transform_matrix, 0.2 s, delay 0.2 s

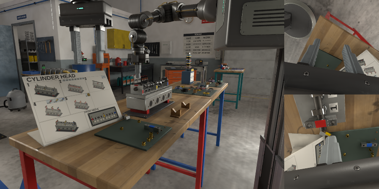R 506 -302 229, 0 -1 -100, -99 16 0, 0. L 447 280 336, 0 1 -100, 100 5 0, 48. Base. Camera 196 679 343, 28 -94 -21, -96 -28 0
right matrix: -0.160 -0.987 0.003 0.506 -0.987 0.160 -0.009 -0.302 0.009 -0.004 -1.000 0.229; gripper: 0.000
left matrix: -0.052 0.999 0.000 0.447 0.999 0.052 0.006 0.280 0.006 0.001 -1.000 0.336; gripper: 0.048
base: 0.000 0.000 0.000

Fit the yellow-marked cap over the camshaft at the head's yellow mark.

right matrix: 0.244 -0.969 0.038 0.523 -0.967 -0.246 -0.072 -0.238 0.080 -0.019 -0.997 0.186; gripper: 0.036
left matrix: -0.052 0.999 -0.001 0.447 0.999 0.052 0.005 0.281 0.005 0.000 -1.000 0.335
